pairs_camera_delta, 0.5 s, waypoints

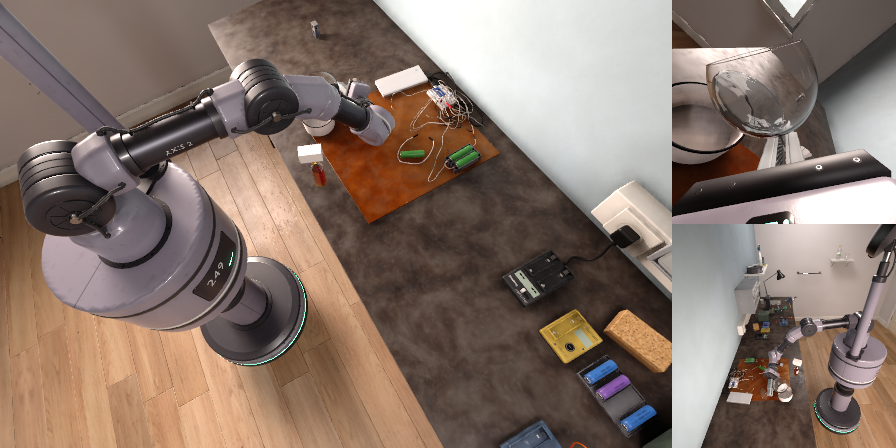R 12 -399 1029, -31 -62 72, 25 -78 -57, 7. Camera 1586, -12 -42 -90

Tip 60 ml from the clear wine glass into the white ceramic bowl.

position x=-1 y=+0 z=+0 rotation rx=+0.2 ry=-0.2 rz=-0.1 grip=-7
